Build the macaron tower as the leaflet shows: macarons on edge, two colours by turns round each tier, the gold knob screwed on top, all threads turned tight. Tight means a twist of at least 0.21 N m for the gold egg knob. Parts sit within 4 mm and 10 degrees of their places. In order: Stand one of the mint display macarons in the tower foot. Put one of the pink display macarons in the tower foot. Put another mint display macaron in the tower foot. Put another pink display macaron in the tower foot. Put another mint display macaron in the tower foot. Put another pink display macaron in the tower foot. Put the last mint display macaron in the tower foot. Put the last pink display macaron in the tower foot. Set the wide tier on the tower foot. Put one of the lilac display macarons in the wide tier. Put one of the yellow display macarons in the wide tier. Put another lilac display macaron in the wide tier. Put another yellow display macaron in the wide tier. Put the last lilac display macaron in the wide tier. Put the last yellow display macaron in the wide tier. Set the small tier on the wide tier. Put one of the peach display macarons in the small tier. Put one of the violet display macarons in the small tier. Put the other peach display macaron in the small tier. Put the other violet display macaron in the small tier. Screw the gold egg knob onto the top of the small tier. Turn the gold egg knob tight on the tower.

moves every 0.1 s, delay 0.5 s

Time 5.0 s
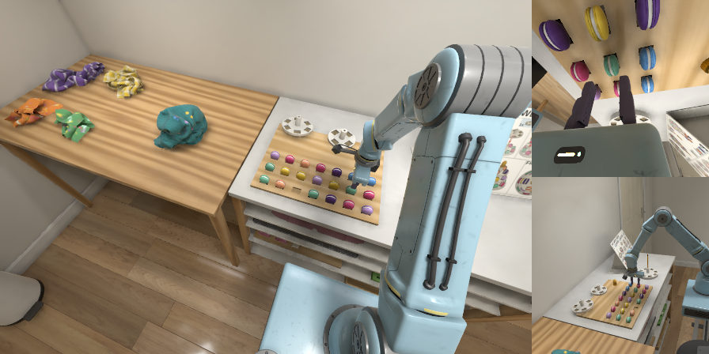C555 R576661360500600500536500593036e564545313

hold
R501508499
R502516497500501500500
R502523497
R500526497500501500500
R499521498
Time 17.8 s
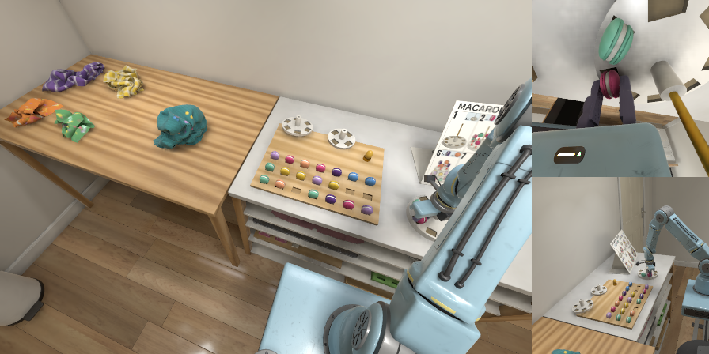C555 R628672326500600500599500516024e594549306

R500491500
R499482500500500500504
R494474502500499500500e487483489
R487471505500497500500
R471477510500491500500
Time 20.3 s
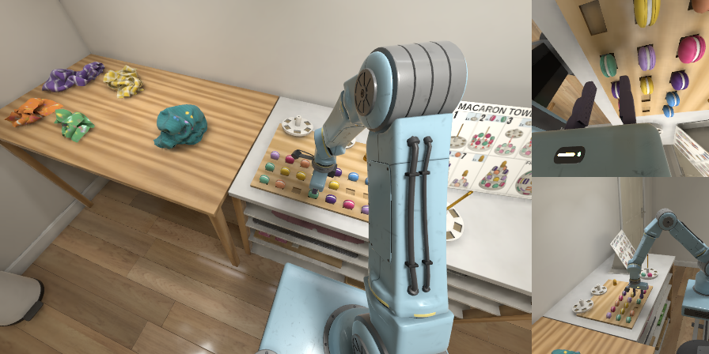C555 R543664356500600500536500593036e542544312

R499506498
R498513497
R498519497500501500500
R499520497
R499516497
R499510498
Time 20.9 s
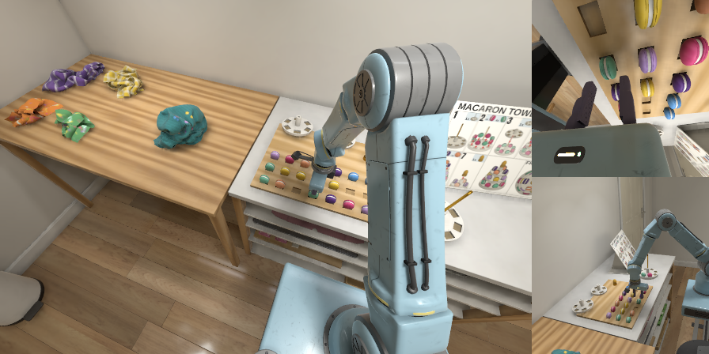C555 R543664356500600500536500593036e542544313

hold
hold
R500500500500500500484
hold
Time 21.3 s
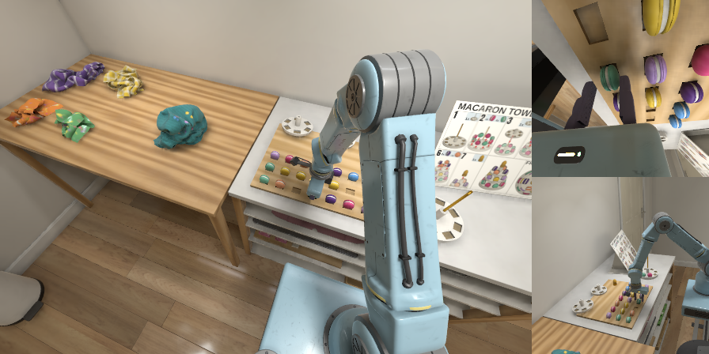C555 R542672354500600500537500593036e542549317

hold
hold
hold
hold
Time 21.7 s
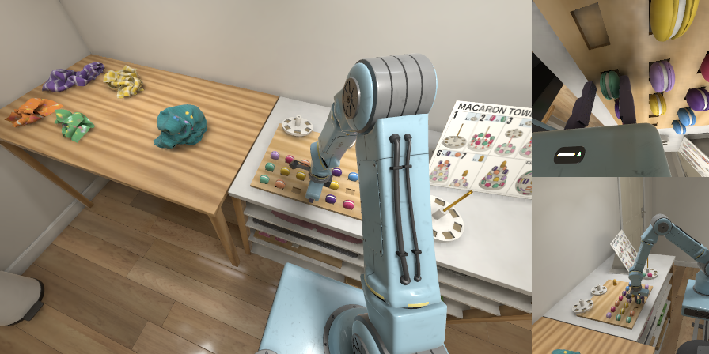C555 R542674354500600500537500593036e542550318

R500500500500500500494
hold
hold
hold
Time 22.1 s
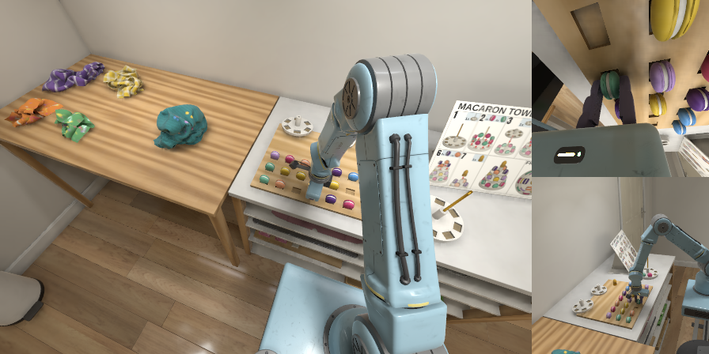C555 R542674354500600500537500593024e542550318

hold
R500490500
R503480500
R514475499
R529476499500501500500
R547481499500503500500
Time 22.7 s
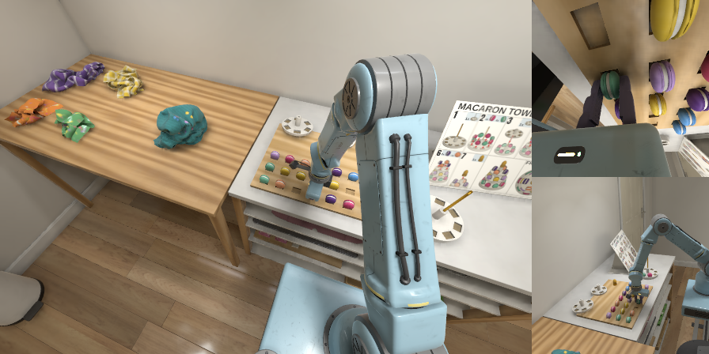C555 R542674354500600500537500593024e542550318

R559487498500505500500
R565492497500505500500e543496494
R565494495500505500500
R564495491500505500500
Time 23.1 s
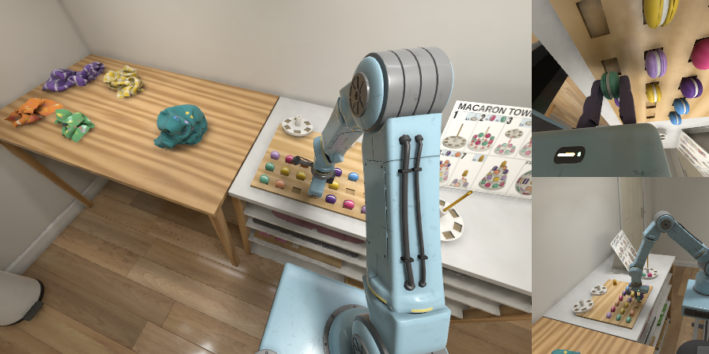C555 R546665354500600500537500593024e546543312

R563495485499506500500
R562495477500506500500
R559495471500505500500
R555495466500505500500
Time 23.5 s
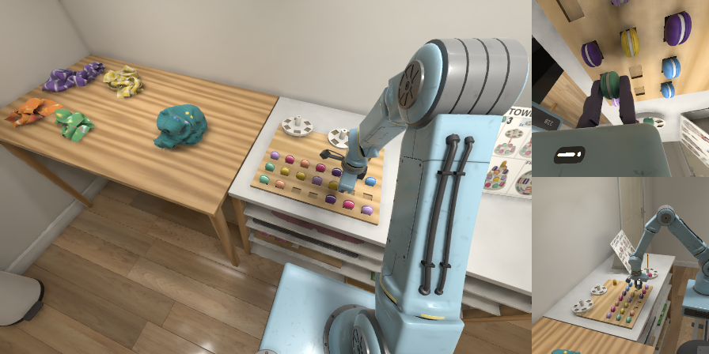C555 R572660353500600500543500590024e563541309

R552496462500506500500
R550498459500505500500
R546500461499504500500e530499478
R539504466
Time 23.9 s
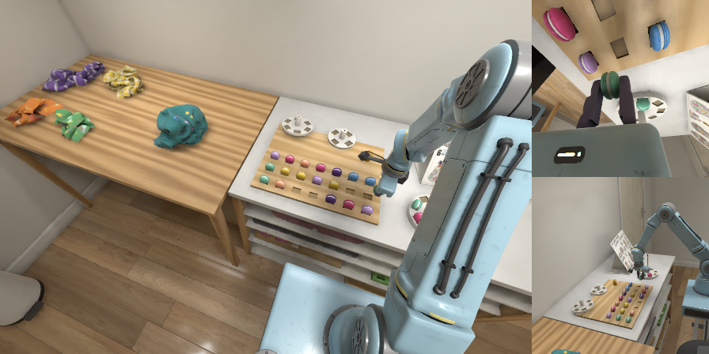C555 R600658344500600500551500586024e579539303

R530509474500501500500
R518512485
R506512495
R500507499
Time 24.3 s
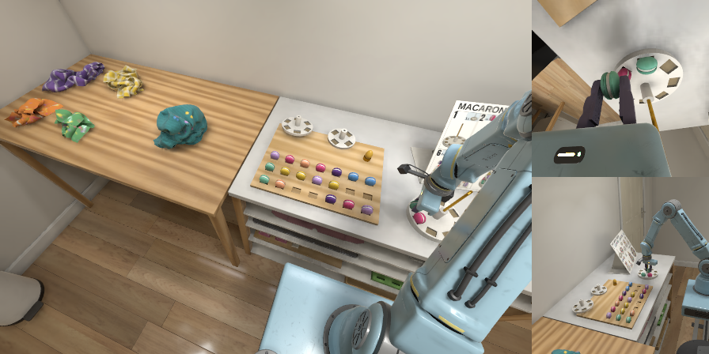C555 R622656327500600500557500582024e592538293

R500502500
hold
hold
hold
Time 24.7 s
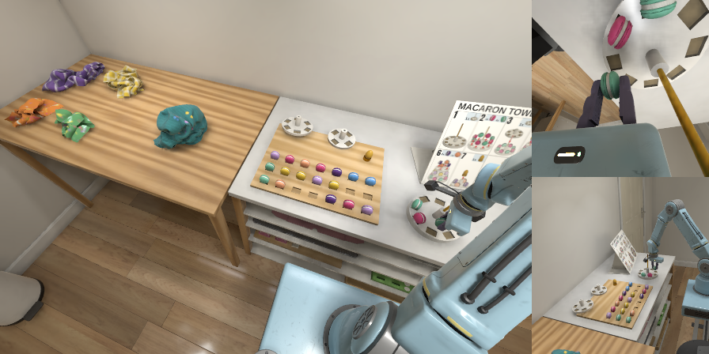C555 R633661318499600500558500581024e600541290

R500508500500500499500
R500516500
R500519500501501500500
R500518500501501500500
R500514500
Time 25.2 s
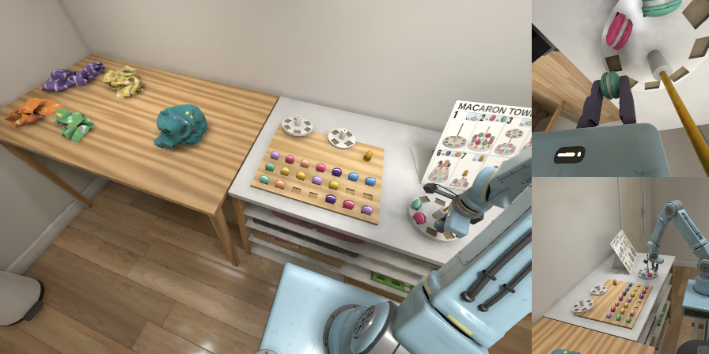C555 R633662318500600500558500581024e600541290

R500509501500500500510
R500504500500500500508
hold
hold
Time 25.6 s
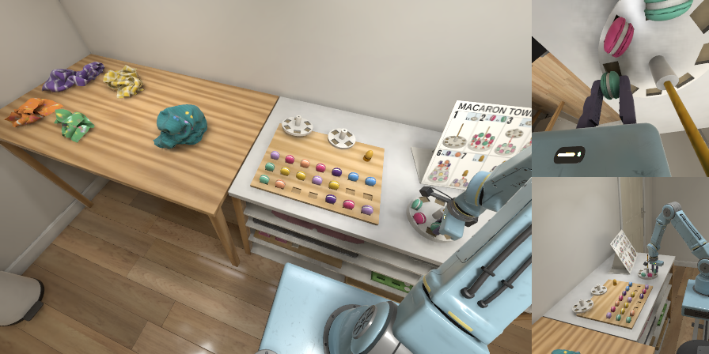C555 R634668318500600501559499581024e604546294

hold
hold
R500490500
R499480500500500500504
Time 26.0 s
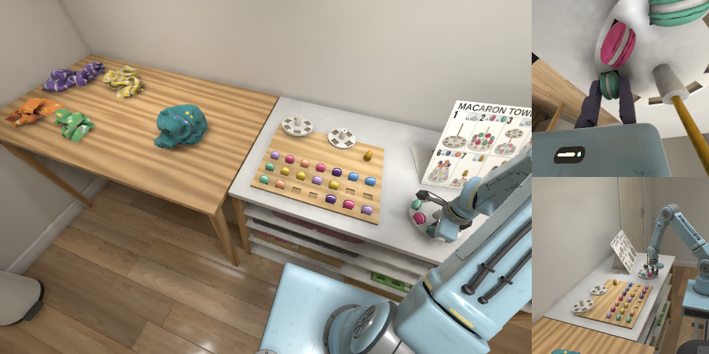C555 R633672318500600501559499581032e605548295

R494472502500499500500
R486470507500498500500
R468477514500496500500
R452487520500494500500
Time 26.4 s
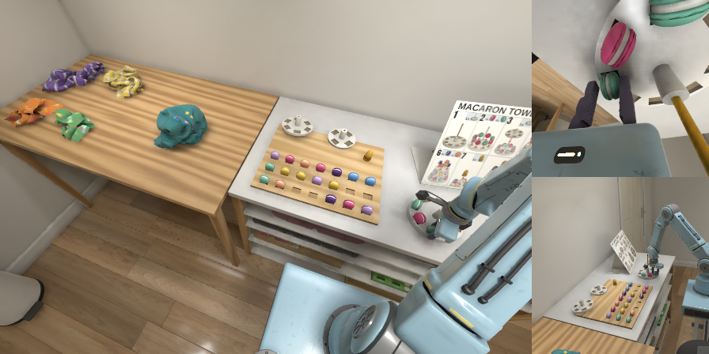C555 R633670318500600501559499581032e604547294

R442495525499493500500
R440498525499492500500
R440499526500491500500e468496513
R441500525500492500500e469498512
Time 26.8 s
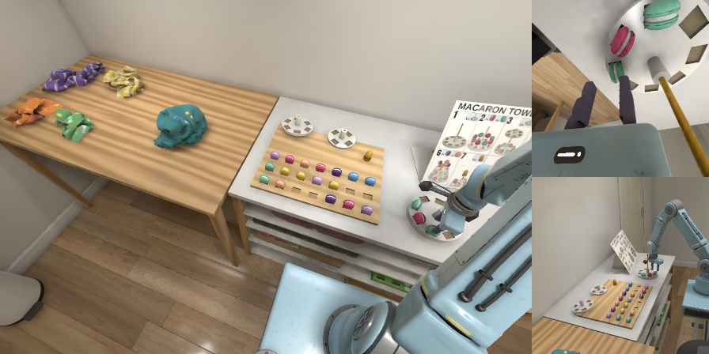C555 R626659321500600501556499583036e594538292

R441501525500492501500
R443503524500493501500
R453508520500495500500
R465513515500497500500
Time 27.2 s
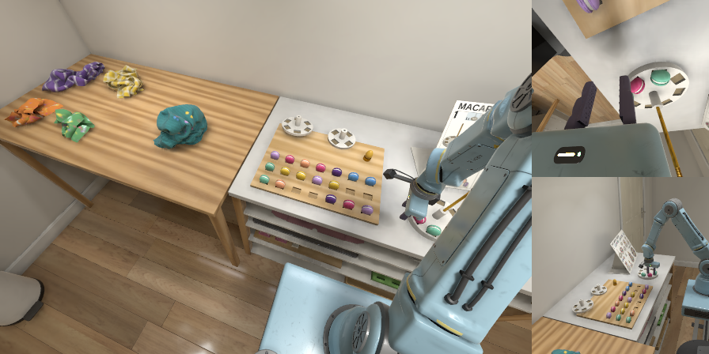C555 R601657332501600500546500589036e579535297

R481514508
R494512502
R499508500
hold
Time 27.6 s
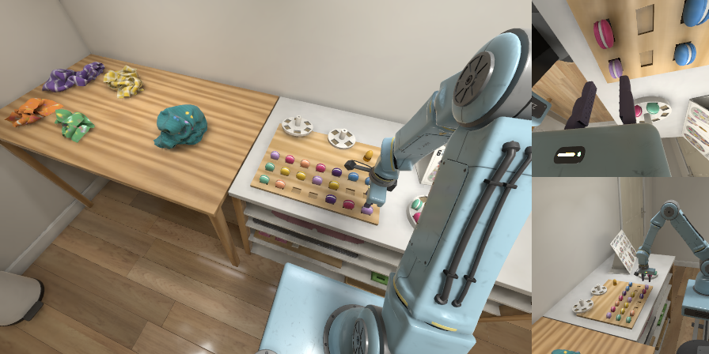C555 R577659343500600500537500593036e565537304

R501500500
hold
hold
hold
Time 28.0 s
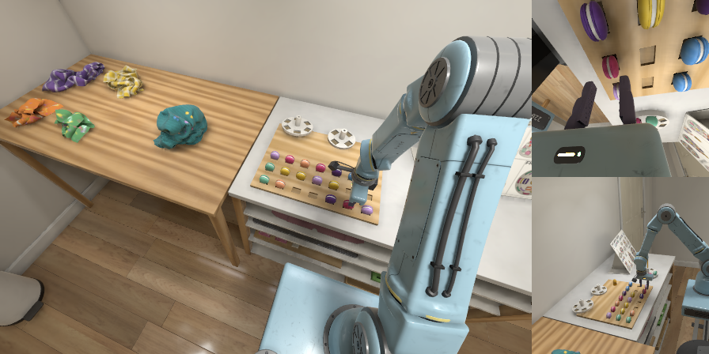C555 R571664345500600500536500593036e562540309

R500506499
R500513499
R500519498500501500500
R500520497
R500516498
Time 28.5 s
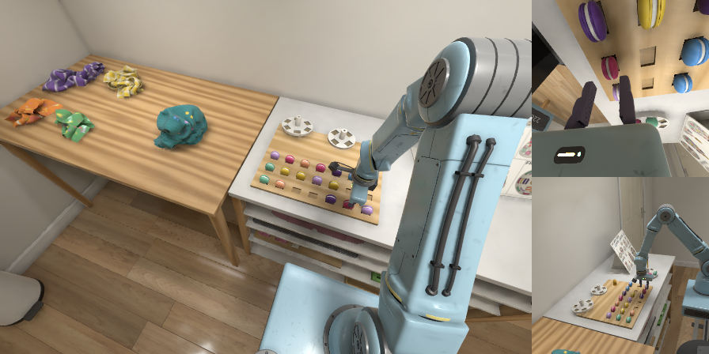C555 R572664345500600500536500593036e562540309

R500510499
hold
hold
R500500500500500500484
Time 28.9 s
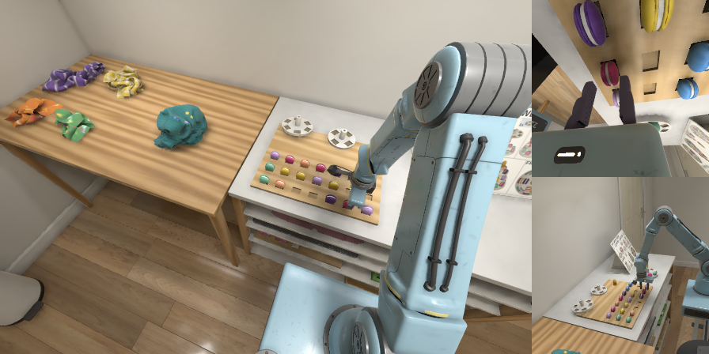C555 R572670344500600500537500593036e564545313

hold
hold
hold
hold
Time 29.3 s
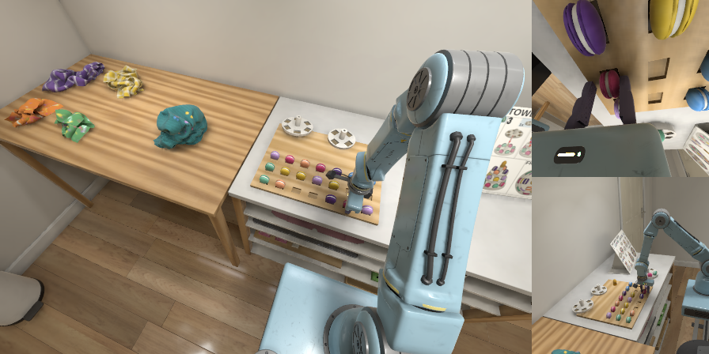C555 R572674343500600500537500593036e564547315

R499500500500500500494
hold
hold
hold
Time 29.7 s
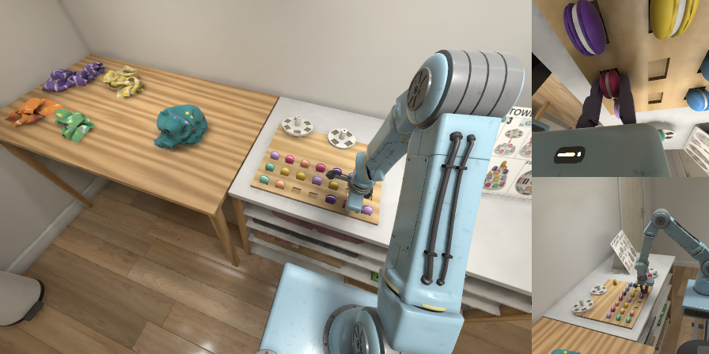C555 R572674343500600500537500593024e564547315

R500491500
R502482498
R508475491500498500500
R517474483500496500500
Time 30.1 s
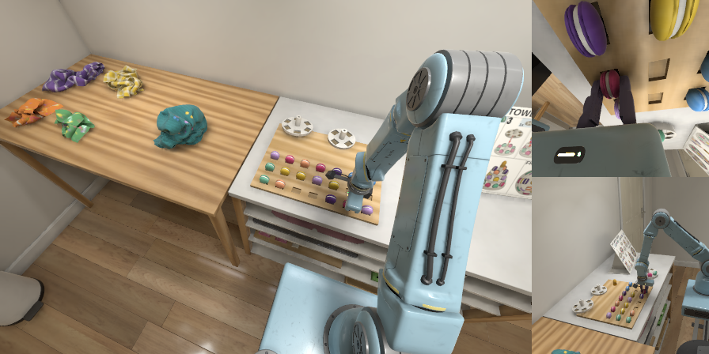C555 R571674343500600500537500593024e564547315

R530478470500493500500
R539486461500490500500
R546491459499487500500
R549493460499486500500
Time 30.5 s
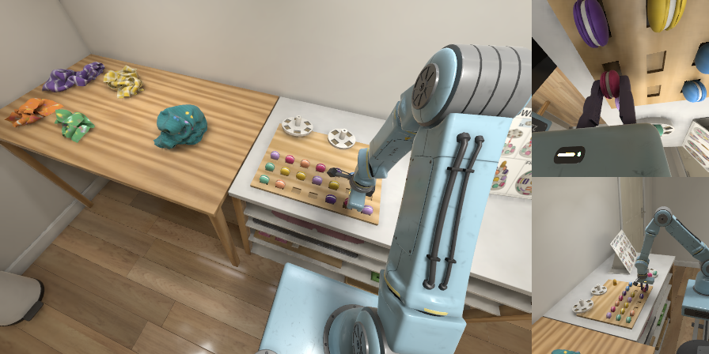C555 R573667342500600500536500593024e564542310

R552494468500487500500
R556494476500487500500
R560494485499486500500e540504475
R562495493499486500500e539508478
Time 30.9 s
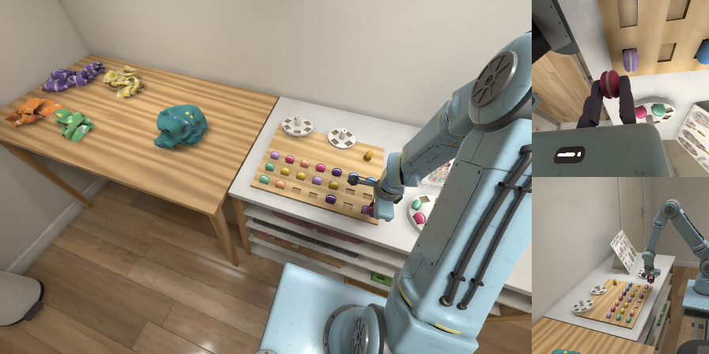C555 R589660326500600500521500598024e576534297

R562497499500488500500e536512484
R559499502500490500500e533514490
R549504503500493500500
R536510503
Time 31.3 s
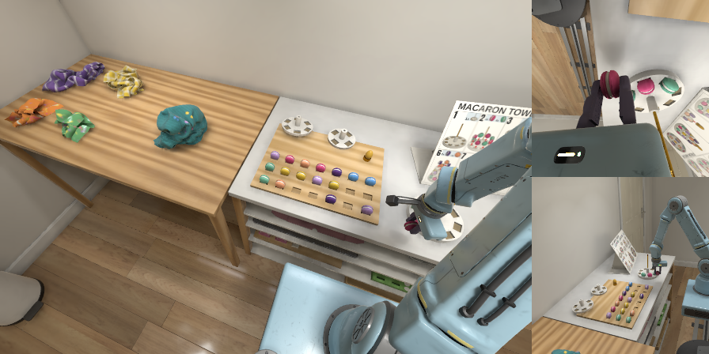C555 R613657315500600500500500600024e592534284

R520513502500499499500
R507512501
R500507500
hold
